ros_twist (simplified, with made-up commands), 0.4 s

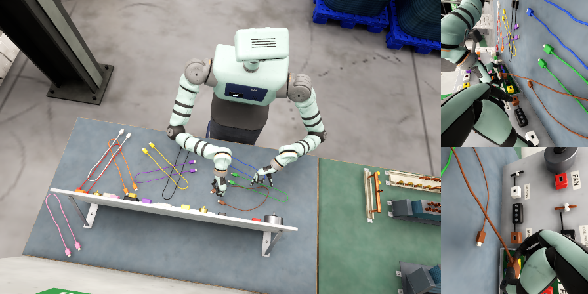R 536 -63 109, 29 -42 -86, 82 57 0, 6, tips 14 26 90, 16 52 92, 5 38 53. L 476 155 138, 69 10 -72, -15 99 0, 61, tips 13 11 103, 13 -89 104, 5 -37 62. Base. Camera 758 -73 1290, -36 0 -93, -15 99 6

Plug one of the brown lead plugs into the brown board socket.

right_twist: {linear: {x: 0.035, y: -0.164, z: -0.007}, angular: {x: 0.00, y: 0.00, z: 1.05}}
right_gripper: {position: 0.000}
right_thumb: {thumb_x: 0.000, thumb_y: 0.000, thumb_z: 0.000}
right_index: {index_x: 0.000, index_y: 0.000, index_z: 0.000}
right_middle: {middle_x: 0.000, middle_y: 0.000, middle_z: 0.000}
left_twist: {linear: {x: 0.043, y: -0.251, z: -0.045}, angular: {x: 0.04, y: -0.30, z: -0.03}}
left_gripper: {position: 0.061}
left_thumb: {thumb_x: 0.000, thumb_y: 0.000, thumb_z: 0.000}
left_index: {index_x: 0.000, index_y: 0.000, index_z: 0.000}
left_middle: {middle_x: 0.000, middle_y: 0.000, middle_z: 0.000}
cmd_vel: {linear: {x: 0.000, y: 0.000}, angular: {z: 0.000}}
